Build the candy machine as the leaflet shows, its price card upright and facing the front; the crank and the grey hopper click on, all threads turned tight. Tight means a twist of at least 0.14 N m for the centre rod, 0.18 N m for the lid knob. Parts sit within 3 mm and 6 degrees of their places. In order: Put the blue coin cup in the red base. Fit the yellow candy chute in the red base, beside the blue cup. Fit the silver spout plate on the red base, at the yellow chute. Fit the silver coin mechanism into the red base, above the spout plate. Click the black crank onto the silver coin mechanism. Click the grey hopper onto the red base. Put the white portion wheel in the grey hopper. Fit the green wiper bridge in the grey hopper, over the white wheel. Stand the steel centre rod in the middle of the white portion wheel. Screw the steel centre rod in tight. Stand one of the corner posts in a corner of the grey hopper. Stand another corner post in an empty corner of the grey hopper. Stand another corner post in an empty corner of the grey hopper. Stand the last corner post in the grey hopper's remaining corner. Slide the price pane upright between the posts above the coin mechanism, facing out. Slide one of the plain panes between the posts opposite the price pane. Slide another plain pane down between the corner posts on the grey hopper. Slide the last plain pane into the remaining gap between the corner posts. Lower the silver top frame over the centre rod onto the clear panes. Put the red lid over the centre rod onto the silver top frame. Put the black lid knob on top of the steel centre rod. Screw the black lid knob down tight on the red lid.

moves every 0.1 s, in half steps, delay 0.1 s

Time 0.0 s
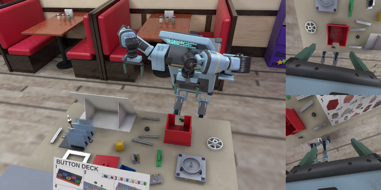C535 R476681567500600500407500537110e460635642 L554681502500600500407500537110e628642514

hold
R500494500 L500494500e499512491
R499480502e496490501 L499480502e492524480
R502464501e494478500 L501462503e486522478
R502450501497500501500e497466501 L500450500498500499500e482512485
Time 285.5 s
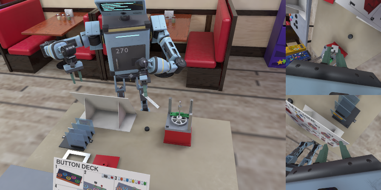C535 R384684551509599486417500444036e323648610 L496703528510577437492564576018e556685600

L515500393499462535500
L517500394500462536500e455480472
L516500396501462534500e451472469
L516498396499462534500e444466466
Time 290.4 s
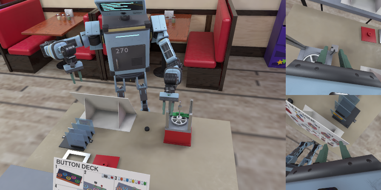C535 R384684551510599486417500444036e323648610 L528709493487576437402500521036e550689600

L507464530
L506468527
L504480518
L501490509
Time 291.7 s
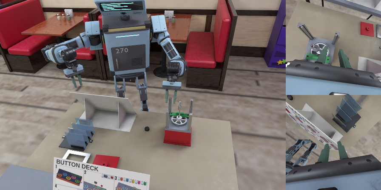C535 R387687542508599489425499433027e328652602 L534700510487580442402501522036e560691607

R520566435504468508500 L542480593518502496500
R519576439504468508500 L544480593520502496500
R517582443504466508500 L544480595518502496500
R516584446504466506500 L542478595518502496500e566472543
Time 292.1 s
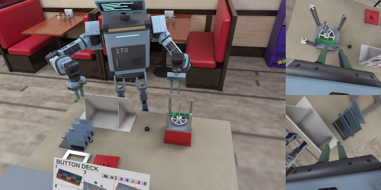C535 R392704526504600494447498415024e340661589 L544695532490588454403501524036e573690617

R512586453504466506500 L544478595518502496500e584446550
R512588460502468505500 L546478596520502496500e590430558
R510582465502472505500 L544480595520502496500e584424564
R508570471503476503500 L544478595518504498500e575420570
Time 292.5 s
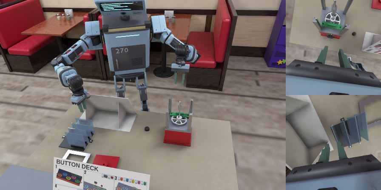C535 R394721518502600498466499406024e347666584 L552691550492593464403502525036e587681625

R505550480501482503500 L542478595518504498500e560430571
R504534489501488503500 L542478593520502498500e550430572
R502514494500494500500 L539480585518502498500e539438566
L532484572515502499500e527454558
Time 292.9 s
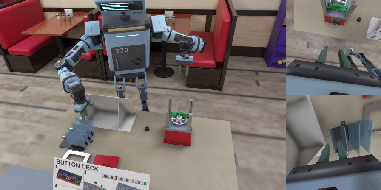C535 R395730514500600500477500403024e354670580 L561686569494597476404501527036e601666641

L522488552511502499500
L514488532507500498500
L507498515
hold
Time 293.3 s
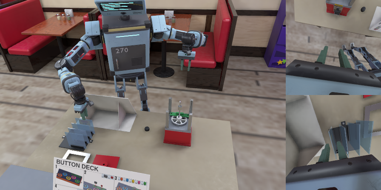C535 R395730514500600500478500403024e354670580 L566684579495598483404500528036e605658650

hold
hold
R502506501
R504514499499500502500
R506526500
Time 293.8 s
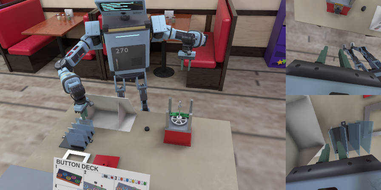C535 R395731514500600500478500403024e354670580 L566684580495598483404500528036e605658651

R506530500
R504532501
R502530501
R500524500
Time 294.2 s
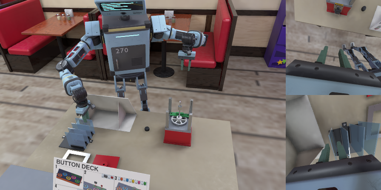C535 R396737514500600500478500403024e356673580 L566684580495598483404500528036e605658651

R501516498
R501508498
hold
hold
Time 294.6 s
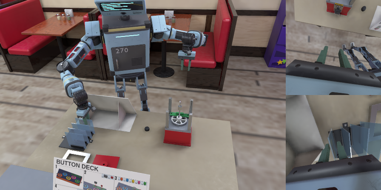C535 R396741514500600500478500403024e357675580 L566684580495598483404500528036e605658651

R500500500500500500476
hold
hold
hold
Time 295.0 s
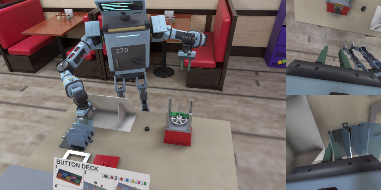C535 R396741514500600500478500403003e357675580 L566684580495598483404500528036e605658651

hold
hold
R500494500
R500486500
R498476499
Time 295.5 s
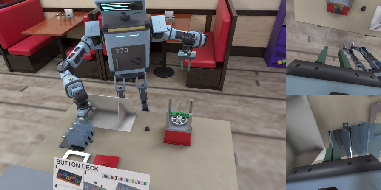C535 R396740515500600500478500403002e357675580 L566684580495598483404500528036e605658651

R498466499
R498462499
R501470498
R500484500
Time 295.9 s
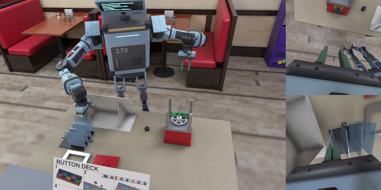C535 R396733514500600500478500403002e355672580 L566684580495598483404500528036e605658651

hold
R500498500
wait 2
R506488502e496488499
R509474505
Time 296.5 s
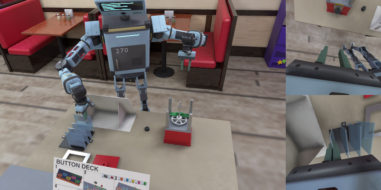C535 R396732514500600500478500403002e355671580 L566684580495598483404500528036e605658651

R515452507499500502500
R520436511
R525416513
R528406518
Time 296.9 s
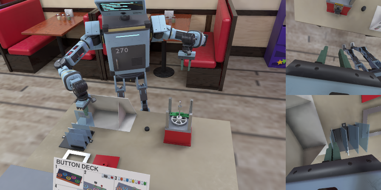C535 R399722516499600499478499403002e354667579 L566684580495598483404500528036e605658651

R530402519501500503500
R532402517
R533402515e512450479
R533402515501498503500e509428480
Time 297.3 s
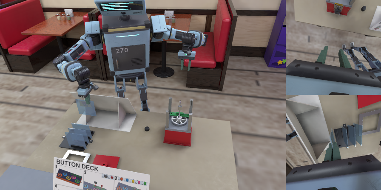C535 R406701520498600500478499403002e355661576 L566684580495598483404500528036e605658651

R532402517e508416482
R533404520502500501500e511412485
R539414522e517416489
R549426525502500501500e524418491
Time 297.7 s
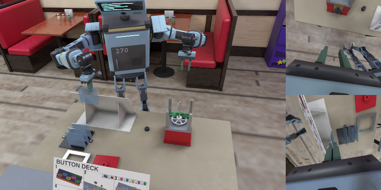C535 R413681523497600500478499402002e357644572 L566684580495599483404500528036e605658650

R562448534501500503500e531432489
R575468540e538444488
R584484545e545464486
R590492547500500500500e553478482
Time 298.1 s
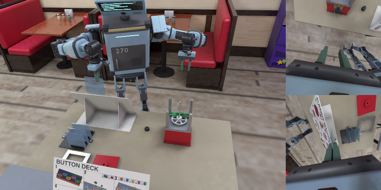C535 R426669530495600501478500402002e364629570 L566684580495599484404500528036e605658650

R593500551501500503500
R591504550
R591496548
R591500548500498500500
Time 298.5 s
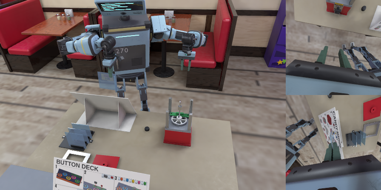C535 R445668541494600501478500403002e376626565 L566684579495599483404500528036e605658650

R593500551e580488489
R591500550502500501500e580486494
R582498545
R570500536500500500500
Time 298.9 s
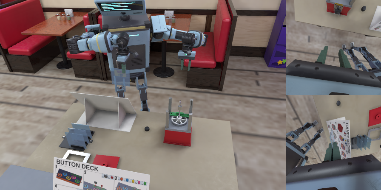C535 R465668552493600502478500402002e393623563 L566684580496598483404500528036e605658651

R550498526
R532500517500500500500
R515500507
hold
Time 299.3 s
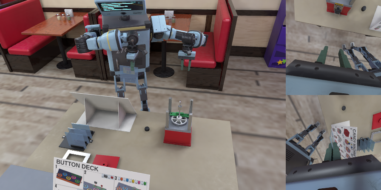C535 R477668558493600502478500402002e404623563 L566684580495598483404500528036e605658651

hold
hold
B501501500
B502504500
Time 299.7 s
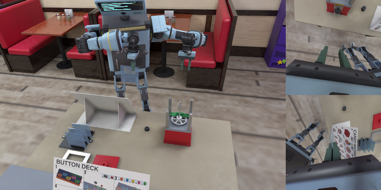C535 R477668558493600502478500402002e404623563 L566684580495598483404500528036e605658651

B505508500
B508512500
R504500499 B511516500
B513520499
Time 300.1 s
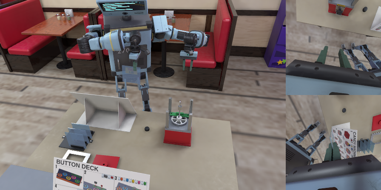C535 R481668556493600502478500402002e408623561 L570684578496598483404500528036e608658649

B515524499
B517527499
B520530500
B521532500
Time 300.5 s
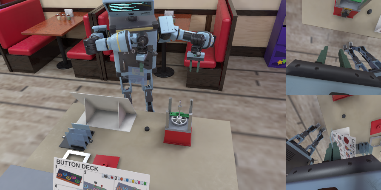C535 R493668551493600502478500402002e418623557 L581684572496598483404500528036e619658644

B522534499
R500500500 B523536499
B525537499
B525538499
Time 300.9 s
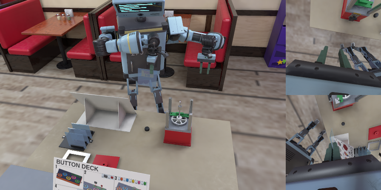C535 R509668544493600502478500403002e434623550 L597684565495598483404500528036e635658637

B525538499
B525538499
B525538499
B524537499
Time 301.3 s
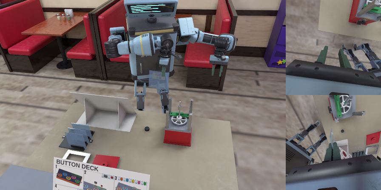C535 R526668535493600502477500403002e452623542 L615684556495598483404500528036e653658628

B523535500
B522533500
B520531499
B518529499
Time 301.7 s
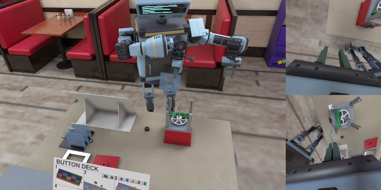C535 R543668527493600502477500403002e468623534 L632684548495598483404500528036e669658620

B516526499
B515522500
B512518500
B509514500
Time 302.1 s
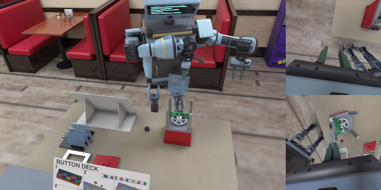C535 R554668522492600502477500403002e480623529 L643684543495598483404500529036e682658614

L497498501 B507511499
B504507500
hold
hold
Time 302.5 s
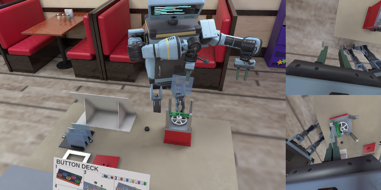C535 R559668520493600502477500403002e485623526 L648684541495598483404500529036e687658612

hold
hold
hold
hold
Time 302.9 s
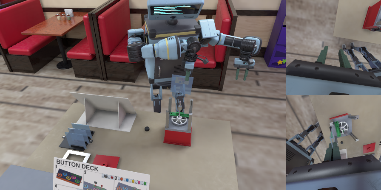C535 R558668521493600502477500403002e485623526 L647684541495598483404500529036e687658612

R500506500
R499512497
R497518497500498500500
R499520496
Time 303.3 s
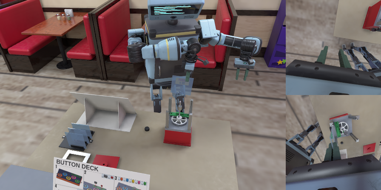C535 R558669520493600502477500403002e486624526 L647684541495598483404500529036e687658612

R499520496
R499516497499498502500
hold
R500502500500500500500
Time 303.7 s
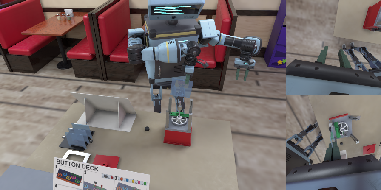C535 R558673519492600502479500402002e485626526 L647684541495598483404500529036e687658612

hold
hold
R500502500
R502508501
R501514503
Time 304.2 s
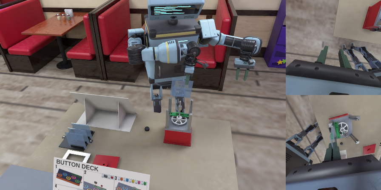C535 R558674519492600502478500402002e485626526 L647684541495598483404500529036e687658612

R501516503
R502516501
R504516499
R507512498
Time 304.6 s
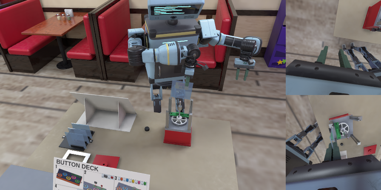C535 R558678520492600502478500402002e486628525 L647684541495598483404500529036e687658612

R509506499
R509502499
R510502497
R505502498499500496500
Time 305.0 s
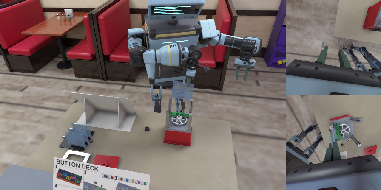C535 R560679519492600502478500402002e488629525 L647684541495598483404500529036e687658612

R500504500500500494500
R493506502498500493500
R491506501498500493500
R491504501498500493500
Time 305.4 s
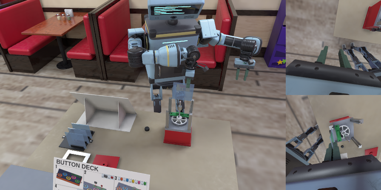C535 R560680519497600501479500402002e485630525 L647684541495598483404500529036e687658612

R489504501499500496500
R492506499
R494506498
R496506501
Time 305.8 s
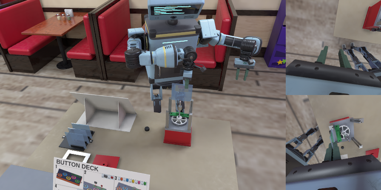C535 R558681519499600500479500402002e481631525 L647684541495598483404500529036e687658612

R499504502
R501506504
R502506505
R501506504
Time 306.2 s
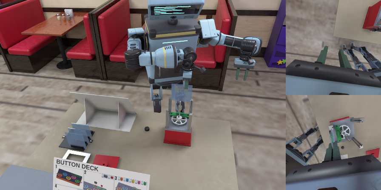C535 R558682520499600500478500402002e481632525 L647684541495598483404500529036e687658612

R499506502
R500508500
R501508498
R499506497
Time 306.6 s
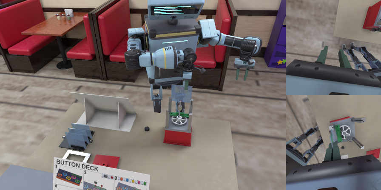C535 R558684520499600500479500402002e481633525 L647684541495598483404500529036e687658612

R499504497
hold
hold
hold
R500506500
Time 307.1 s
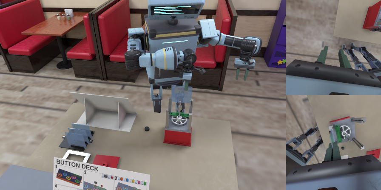C535 R558684520499600500479500402002e481633524 L647684541495598483404500529036e687658612

R500516500e498502499
R500532500e498510499
R500542500e498518499
R500548500
